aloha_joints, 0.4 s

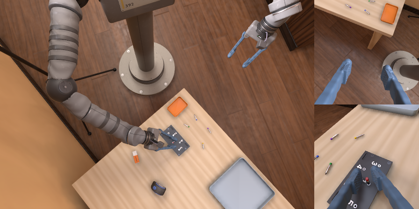R joints 89 25 -128 71 -2 17 -94, 703 -45 44, 39 68 -62, 87 -49 1, 18. L joints 42 78 -27 124 129 -102 18, 441 328 246, 24 -34 -91, -82 -57 0, 60. Camera 637 -111 1053, -14 5 -99, 32 95 0
[0.738, 1.356, -0.467, 2.157, 2.247, -1.774, 0.317, 0.48, 1.551, 0.434, -2.237, 1.234, -0.040, 0.297, -1.646, 0.15]

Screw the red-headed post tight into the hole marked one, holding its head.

[0.739, 1.355, -0.468, 2.155, 2.248, -1.777, 0.317, 0.48, 1.488, 0.359, -2.205, 0.937, -0.223, 0.785, -1.894, 0.00]
